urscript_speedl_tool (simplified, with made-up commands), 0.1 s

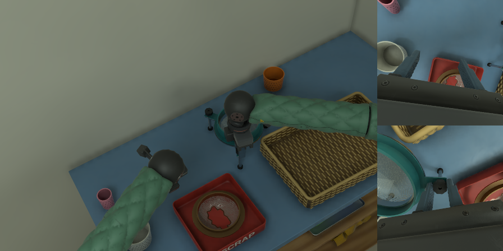R 52 1190 871, 0 100 0, 25 0 -97, 27. L -170 1119 722, -14 91 39, 85 -9 51, 80. Camera 1288, -7 77 64, 100 9 0

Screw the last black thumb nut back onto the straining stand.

right: speedl(in_tool([0.000, 0.000, 0.000, 0.00, 0.00, 0.00]), a=5)
right: rq_move(162)
left: speedl(in_tool([0.000, 0.000, 0.000, 0.00, 0.00, 0.00]), a=5)
left: rq_move(71)
